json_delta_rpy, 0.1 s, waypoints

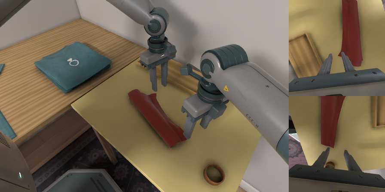R 547 -248 876, -2 -2 -100, 97 -25 -1, 61. L 627 -21 862, -3 -12 -99, -98 17 0, 39. Base. Camera 256 -320 1343, 45 48 -76, 71 -71 -3

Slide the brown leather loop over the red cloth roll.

{"right": {"position": {"x": -38.4, "y": -78.8, "z": -4.0}, "rotation": {"roll": -20.1, "pitch": 4.6, "yaw": -9.9}, "grip": 0.63}, "left": {"position": {"x": -39.5, "y": -21.1, "z": 1.9}, "rotation": {"roll": -0.6, "pitch": 0.4, "yaw": 0.1}, "grip": 0.47}, "base": {"forward": 0.7, "left": 0.0, "turn_left": 0.0}}
